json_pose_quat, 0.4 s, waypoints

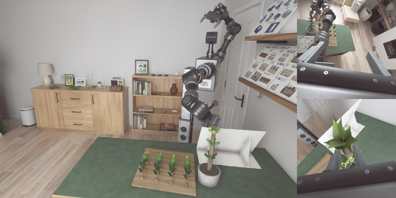R 195 -752 1182, 33 71 -62, 91 -42 0, 31. L 28 -176 1772, -32 -74 -59, -93 13 35, 110. Base. Camera 248 -1785 1627, -39 87 -29, 91 41 1
{"right": {"position": [0.195, -0.752, 1.182], "rotation": [0.235, -0.756, -0.487, -0.369], "gripper": 0.031}, "left": {"position": [0.028, -0.176, 1.772], "rotation": [0.423, 0.642, -0.620, 0.157], "gripper": 0.110}, "base": [0.000, 0.000, 0.000]}

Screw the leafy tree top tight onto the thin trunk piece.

{"right": {"position": [0.198, -0.753, 1.182]}, "left": {"position": [0.030, -0.176, 1.772], "rotation": [0.424, 0.642, -0.620, 0.156]}}
